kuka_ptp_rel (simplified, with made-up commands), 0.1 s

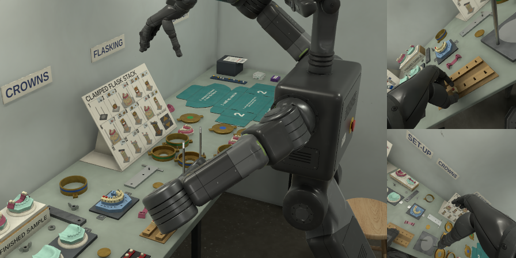R joints 128 4 -83 79 -91 98 -106, 431 74 510, 0 -1 -100, 100 0 0, 96, tips 15 -12 123, 21 106 124, 4 106 125, -13 107 122, -28 104 102. L joints 59 57 -100 132 14 -74 91, 343 188 29, 1 0 -100, -100 1 -1, 11, tips 16 -29 124, 15 -65 126, 6 -43 74, -10 -40 66, -22 -39 59. Torso joints 382. Base. Camera -288 1313 944, 40 -81 -43, -90 -44 0

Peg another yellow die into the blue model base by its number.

L: PTP_REL {A1 -0.05, A2 -0.06, A3 0.01, A4 -0.11, A5 -0.03, A6 0.06, A7 0.00}
L: GRIP(10.4)
